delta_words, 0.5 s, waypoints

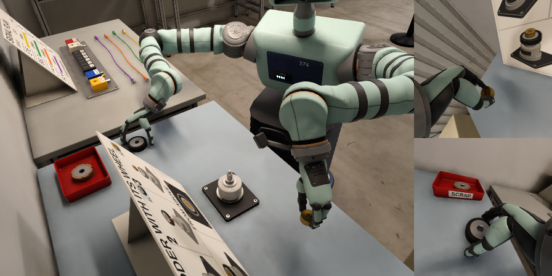R -253 603 693, -4 90 -44, -100 -1 8, 74, tips 13 -4 104, 18 83 105, 4 82 105. L 158 487 327, 0 100 0, -23 0 97, 13, tips 13 -21 104, 12 -56 106, 6 -37 53. Base. Camera 619, -4 65 76, 100 6 0

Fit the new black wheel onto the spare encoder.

R left 1 down 1 tipaway 0 close 22t500513500i500488500m500487500 L right 0 tipaway 0 close 13t502485496i502514496m500500500 B500500500
